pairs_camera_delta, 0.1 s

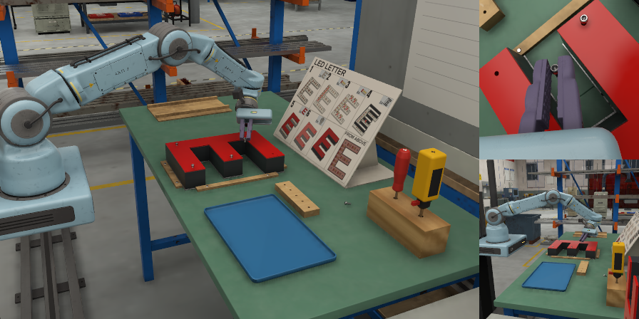R 13 -69 1382, -9 87 -49, -99 -4 10, 8. Base. Camera 622, 1 -91 -42

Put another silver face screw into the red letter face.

position x=+4 y=-23 z=+47 rotation rx=-10.8 ry=-17.8 rz=-9.4 grip=-2 | base forward=+0 left=+0 turn_left=+0.0
